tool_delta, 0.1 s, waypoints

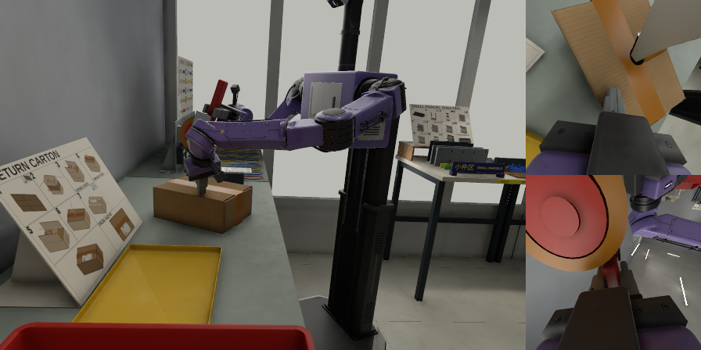R -157 87 1093, -38 -13 -91, 87 28 -40, 26. L -171 317 1008, -11 85 51, 86 -18 48, 0. Base. Camera 438, 1 25 97, 100 -5 0

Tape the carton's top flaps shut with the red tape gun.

R521423490502499503490 L495498508500499499500
